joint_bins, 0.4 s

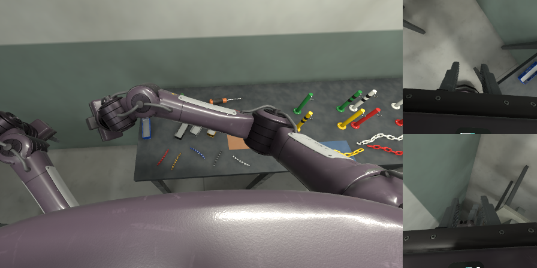R joints 52 -7 -73 80 -41 -44 16, 440 305 1138, 34 63 -70, -78 -22 -58, 36. L joints 1 3 36 109 10 -93 2, 415 504 1058, 24 19 -95, 74 -67 5, 36. Torso joints 945. Camera 120 -1 1636, 47 -3 -88, -6 -100 0

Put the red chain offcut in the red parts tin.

186 122 74 117 90 193 148 83 128 128 128 128 128 128 128 83 128
